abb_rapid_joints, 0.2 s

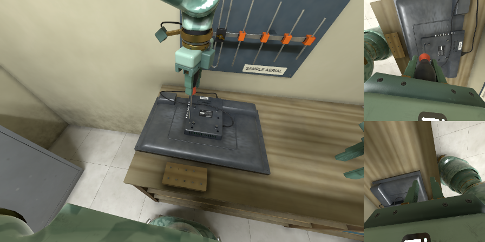R joints 96 81 -68 136 -124 126 101, 355 -329 967, -1 1 -100, -100 0 1, 30. L joints 141 11 -124 90 155 -83 153, 511 47 1003, -1 -1 -100, 94 -34 0, 35. Torso joints 236. Base. Head 11 53. Camera 185 15 1261, 59 12 -80, 20 -98 0
T_ROB_R: MoveAbsJ [95.8,81.3,-68.4,136.1,-123.8,125.9,101.2], vmax, fine, tool0;
T_ROB_R: g_MoveTo 29.8;
T_ROB_L: MoveAbsJ [140.6,11.0,-124.1,89.8,154.5,-82.6,153.5], vmax, fine, tool0;
T_ROB_L: g_MoveTo 34.7;
Set_torso [236.0];
Set_base [0.0,0.0,0.0];
Set_head [11.5,52.8];

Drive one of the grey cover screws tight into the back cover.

T_ROB_R: MoveAbsJ [95.8,81.3,-68.5,136.0,-123.7,125.8,101.2], vmax, fine, tool0;
T_ROB_L: MoveAbsJ [139.6,10.4,-124.8,89.2,153.2,-81.4,153.9], vmax, fine, tool0;
T_ROB_L: g_MoveTo 0.0;
